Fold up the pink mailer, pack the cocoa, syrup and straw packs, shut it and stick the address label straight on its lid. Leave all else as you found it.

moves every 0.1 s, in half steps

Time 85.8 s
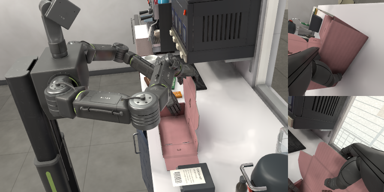C531 R540647523507593537589477540044t513511605i517568605m503568605r490568602l477570592e495619424 L527707546541591501495501600005t512466603i518449604m504448604r490449602l477446591e457644613

Lr500502499
Rt500501500i500499500m500499500r500499500l500501500
R503500499501502498500t500502500r500497500l500497500e499494497 Lt502490497m500501500
R504500495503504493500t501511499i500494500m500497500r500495500l500494500
R505498493505506487500t500503500i500497500m500497500r500497500l500499500
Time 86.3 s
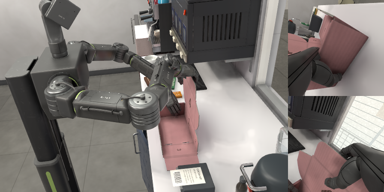C531 R540647522508592538589476539040t513514605i517566605m503566605r490565602l477567592e495618424 L527707546541591501495501600006t512466603i518449604m504448604r489449602l477446591e457644613

R503498493506508485500t500503500m500499500r500495500l500496500 Lr500501500
R505498493508508486500t500510498i500494499m500496499r500496500l500495500
R505500493508508486500t501520495i500489498m500494499r500495500l500494499
R505500493508508486500t502522494i500487498m500492499r500496500l500496499
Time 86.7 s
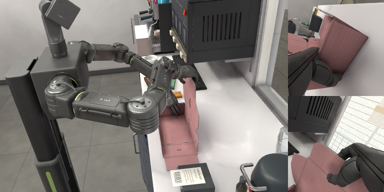C531 R541646521519589541588466534022t513526603i517559605m503562604r490560602l477562592e494621422 L527707546541591501495501600006t512466603i518449604m504448605r489448602l477446591e457644613

R503500493506508485500t502520492i500488497m500493498r500497500l500497500 Lr500502499
R503500493506508485500t501508496i500494498m500496499
R505498493508508486500t500503499i500496499
R505498493508508486500t500507498i499490498m500495500r500498500l500498500
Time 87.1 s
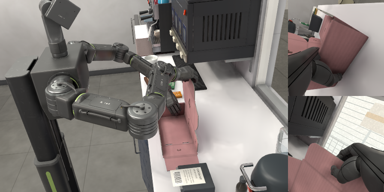C531 R542646520529585544586457528002t515539599i518553603m503555603r490557602l477559592e493625420 L527707546541591502495501600006t512466603i518449604m504448605r489449602l477446591e457644613

R504498491508508486500t500509496i499489497m500494499r500495500l500495500
R504498491508508486500t500511495
R507498490508508486500t499513494i500487495m501495499r500494500l500494500e495514496
R507498490506508485500i500486495r500495500 Lr500501500
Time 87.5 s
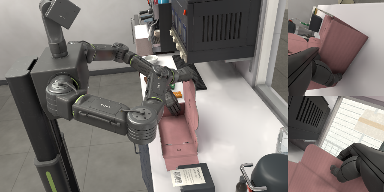C531 R543646519538580547583448521000t517540599i517551604m503549602r490552602l477553592e492628419 L527707546541591502495501600006t512466603i518449604m504448605r489449602l477446591e457644613

R505496487506508485500t498513493m500496500l500496500
R499498487509506478500t498515492i500485494r500497500l500497500
R492500488511502468500i500485494m500496499r500497500l500497500
R487502490513498460500t497517491 Lt502490496i500504499m500503499
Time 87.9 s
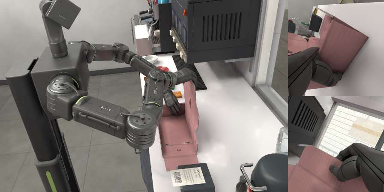C531 R543646518549572549576438516000t518539601i518550604m503547603r490547602l477549592e491633418 L528707546541591502495500600006t512466603i518448604m504448605r489448602l477446591e457644613

R486504492514496456500t496518490i499485494l500498500
R484506491515496454500e472562488
R482510490516496452500e471560487
R478516491516496452500
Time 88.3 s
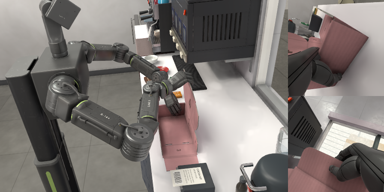C531 R540646518564553556557419512000t518538601i518551604m504546603r490546602l477547592e487644416 L528707546541591502495500600005t512466603i518448604m504448605r489448602l477446591e457644613

R473522491516494452500
R472532490514492456500t495519489l501499499
R472542488513492460500
R479552489511492463500
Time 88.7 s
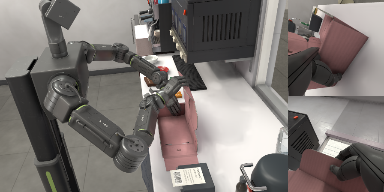C531 R535649518573530562532406508000t517541600i518551605m504547603r490546602l478547591e480654415 L528707546541591502495500600005t512466603i518448604m504448605r489448602l477446591e457644613

R486560492511492468500t495516491i499483493m500495498r500499500
R499566493510494472500i499481493m500492497r500496498l499500500e487534516
R507568494509496473500t496514492r501493497e494526524
R509554495506498481500t497517490i499484493
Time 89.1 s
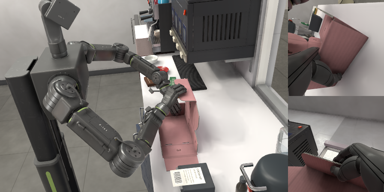C531 R533658517574511566513401503000t514538602i519548605m503550605r489550604l477550592e477661417 L528707546541591502495500600005t512466603i518448604m504448605r489448602l477446591e457644613

R506534496t498519490i498488495r501492497l500498500
R502506494498500510500t500511496i499497499m500496499r500495499l500499500
R501480494495502528500t502503499i501503501m500499500r500499500
R498462495494502541500t502502499i501503501m500500499r500499500l500500499
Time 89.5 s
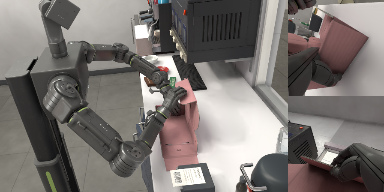C531 R533659517575512566513401503001t513535603i518548605m503550605r489552604l478551592e477661417 L528707546541591502495500600005t512466603i518448604m504448605r489448602l477446591e457644613

R494452498494504545500t501500499i501503500m500501499r500500499l500501500
R490450498492506544500t500499499i500502500m500502499r500501499l499502500
R488450502490510544500t500500499m500501500r500501500l499501500e522460490
R490452502490510544500t500492501i499506500m500506501r500507499l500507500e531452498 Lr501502499
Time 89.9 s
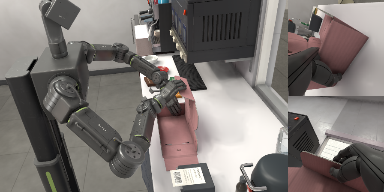C531 R532651516571535562539408506004t514535602i519551605m503552604r489553604l477552592e478657414 L528707546541591502495501600005t512466603i518449604m504448605r489448602l477446591e457644613

R490454504490508544500t499484502i499511500m500512501r500511499l500509500e536446502
R490456502492504544500t499481502i499513500m500513500r501510499l500511500
R488456503492502544500t499485502m500508500r501508499l499510500 Lr500501500
R490466502494500534500t499491501
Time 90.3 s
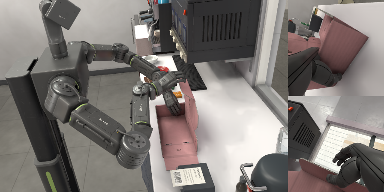C531 R530643516561555557563422509034t513518604i518564605m503565605r490564602l477564592e484647414 L528707546541591501495501600005t512466603i518449604m504448605r490448602l477446591e457644613

R495482502496500520500
R499494502
hold
hold
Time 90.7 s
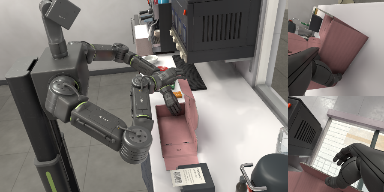C531 R529641516556561556569428510039t513514605i518565605m503565605r490566602l476567592e486644415 L528707546541591501495501600005t512466603i518449604m504448605r490448602l477446591e457644613

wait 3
R503502503
hold
R503502503
hold
hold
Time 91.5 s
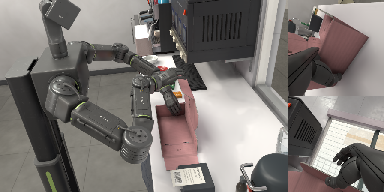C531 R529641517556561556569428510039t513514605i518565605m503565605r490566602l476567592e486644415 L528707546541591501495501600005t512466603i518449604m504448605r490448602l477446591e457644613

R518482503497500512500t500497500i500502500m500502500r500502500l500502500
R537464505496500524500
R550464506495502533500t500492500i500507500m500507500r500507500l500507500e527438514
R551478507494502534500t500488500i500512500m500512500r500512500l501509499
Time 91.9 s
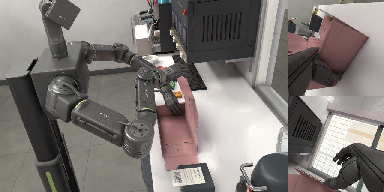C531 R534637517548568554577437511046t513510605i518568605m503568605r490569602l476571592e489637417 L528707546541591501495501600005t512466603i518449604m504448605r490448602l477446591e457644613

R550500506494500534500t500488500i500512500m500513500r500512500l501509498
R547518502494500534500l500507497
R538530503496500535500
R524538504495500537500
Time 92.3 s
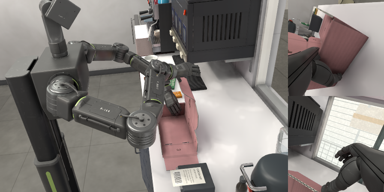C531 R542639518532579552589456513070t513498605i518580605m503581605r490581602l477581589e492632419 L528707546541591501495501600005t512466603i518449604m504448605r490448602l477446591e457644613

R507544503494500541500
R493550501493500543500l500499500e507490509
R487554501495500542500l500499501e505494509
R487556501494500539500t500501500i500498500m500497500r500498500l500498501 L498522504
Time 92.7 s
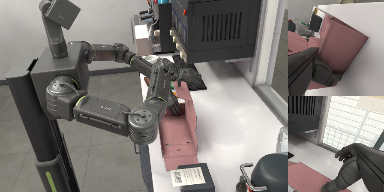C531 R541648518511586549597480514070t513499605i518580605m503581605r490581602l477581589e493630421 L528707546541591502495501600005t512466603i518449604m504448605r490448602l477446591e457644613

R491554501495500533500t500504500i500497500m500499500
R495548502496500524500t500513501i499493501m500497500r500495500l500496502
R499542502497500516500t500523500i499488501m500494500
R501534503497500512500t500525498i499487500m500492499r500495500l500496502
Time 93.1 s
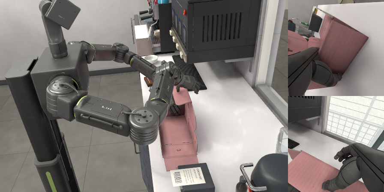C531 R539657517496588547599497514055t514507606i517573606m503577605r490576602l477578591e493632423 L528707546541591502495501600005t512466603i518449604m504448605r490448602l477446591e457644613

R501526503t500525496i500487499m501492499
R503520503t500521494i500487498m501488499r500495500l500495501
R504516502t498486500i501505500m500498501l500498500
R504514502t497483501i500504500m500498501r500495500l500495500
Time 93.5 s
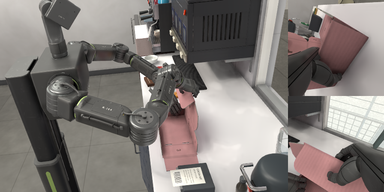C531 R539660517493588547599501514028t515524603i517564605m504566605r490571602l477573592e493633423 L528707546541591502495501600005t512466603i518449604m504448605r490448602l477446591e457644613

R504514502t496480501i500506500m500502501
R506512502t497491500i500498500m500497500r500495500
R506510502t497497500l500497500
R506508501t498498500i500498500l500498500
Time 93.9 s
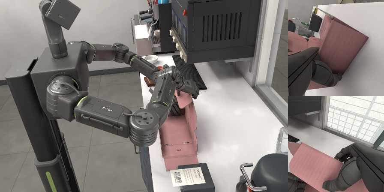C531 R539662517493588547599501514049t514505604i518566606m504566605r490566602l477569592e493634424 L528707546541591502495501600005t512466603i518449604m504448605r490448602l477446591e457644613

R504508500t499501500i500499500r500496500l500495500
R504508500t499510500i500496500m500498500r500495500l500494500
R506506501
R506506501i500497499
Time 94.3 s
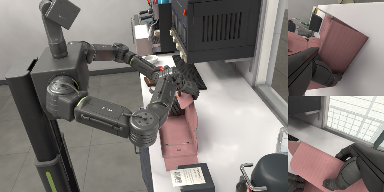C531 R540663517493588546599501514041t515510605i518563606m504564605r490561602l477563592e493635423 L528707546541591502495501600005t512466603i518449604m504448605r490448602l477446591e457644613

R507506503
Rt498507499i500496499m500496499r500496500l500496500
R506504502t498507499r500495500
Ri500496500m500496499l500496500
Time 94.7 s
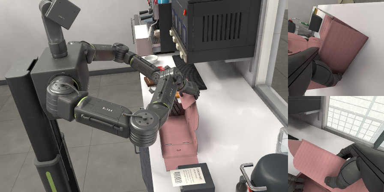C531 R541663517493588546599501514033t514515604i518560605m504560605r490558602l477559592e493635424 L528707546541591502495501600005t512466603i518449604m504448605r490448602l477446591e457644613

Rt499506500i500496500m500497500r500497500l500497500
Rr500499500
Rt499508499i500496499m500497500l500498500
Rt499510498i500494499r500499500l500497500
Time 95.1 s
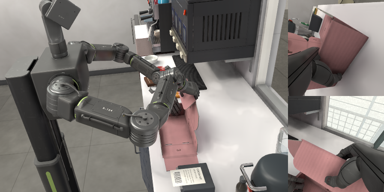C531 R541663517493588547599501514030t514515605i518559605m504558605r490557602l477556592e493635424 L528707546541591502495501600005t512466603i518449604m504448605r490448602l477446591e457644613

Rt499511498m500496500
Rt500512498i500493499r500498499
Rt500512498i500492499m500495499l500498500
Rt500513497i499491498
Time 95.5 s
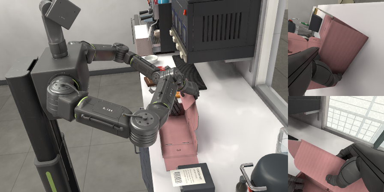C531 R541663517493588546599500514024t514519604i518556605m504556605r490555602l477554592e493635424 L528707546541591502495501600005t512466603i518449604m504448605r490448602l477446591e457644613

Rt500514497i499490498m500494499l500498500
Rt500514497i499490498m500494499l500498500
Rt500510498i500493498l500498500
Rt500506499i500495499m500497499l500498500
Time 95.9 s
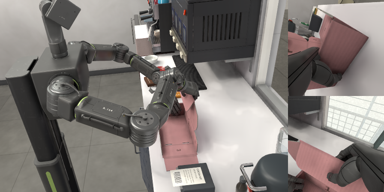C531 R541663517493588546599500514017t514524604i517553605m504552605r490555601l477551592e493635424 L528707546541591502495501600005t512466603i518449604m504448605r490448602l477446591e457644613

R500490500t500502500i500498500m500499500l500499500 L497522501497502497500t501495499i500502500m500501500
R499468502502500496500t500499500i500501500m500501500l500501500 L498522499494502498500t500499500i500501500m500501500r500501500
R499436502502500490500i500501500m500501500r500501500l500503500 L498520499491502496500t500501500i500499500m500499500r500499500l500499500
R501404498503500484500t500500499i500501499m500502499r500502500l500503500e507452494 L497520497489502495500t500501500i500498500m500498500r500497500l500498500
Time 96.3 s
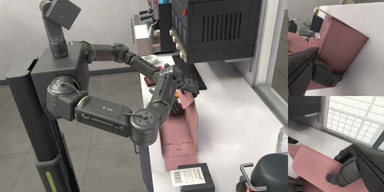C531 R541658518495588547599498514023t514520604i518555605m503554605r490555601l477552592e493633423 L528707545541591499495504600008t511469604i518449604m504448605r490448602l477446591e456645613

R497408477497494481500t500500499i500501499m500502499r500503500l500503500e498452475 L497518497489502495500t500501499i500497500m500497500r500496500l500497500e492514499
R490442441489484480500t499497500i500505500m500506500r500505500l500506500 L495518496488502497500t501501499i500496500m500496500r500496500l500496500e492514499
R483484406482476481500t499490501i500511501m500511501r500510501l500512500 L496518494486502496500t501511500i500490501m500491500r500491500l500491500e490516498
R478508384477470484500i500511501m500511501r500510501l500512500 L494518493487502495500t502519500i500484501m500486500r500489500l500489500
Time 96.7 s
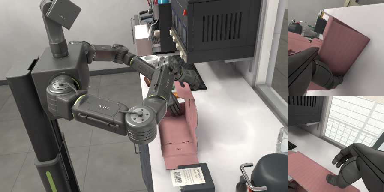C531 R540647509503591542597487522030t514517604i518560605m503560605r490561602l477559592e491626415 L527707544541591492495511599019t511474604i518443604m504443605r490442602l477440592e455646613

R474518376476468485500i500507500l500510500 L494516493487502495500t502522500r500489500l500489500
R473522375474466485500m500503500l500506500 L495516496487502495500t501511500i500494500r500493500
R474522376474466485500 L493516495487502495500t500502500
R473522375474466485500 L493516495487502495500t500499501
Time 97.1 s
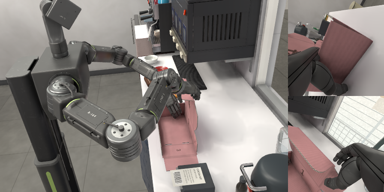C531 R536650486505596529589482543044t513511605i518567605m503567606r490568602l477570592e478625397 L527707543541590485496519598048t512492604i518431605m504432605r490432602l477430592e453648613

R474524376474468485500 L493508495t501498501
R476526377473468486500 L495492496493502495500t502497501
R480530387473472493500 L494470498499502502500
R483538402473478502500 L491446501508502512500t502498500
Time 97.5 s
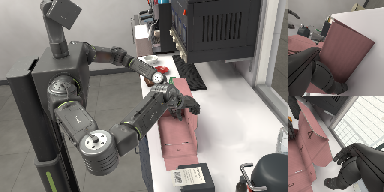C531 R532655464509599514577484562044t513511605i518567605m503567606r490568602l477570592e463623385 L527705542541589481497522598046t512490605i518431605m504432605r490431602l477430592e452649614

R491548418472486514500 L487430505516502524500
R500560435470492524500 L486426507520502530500t500501500
R506574450470496531500e532504518 L487430510521502533500t500495500i500505500m500504500r500505500l500506500e534442497
R508584466469500532500 L487438510520502530500e534448493
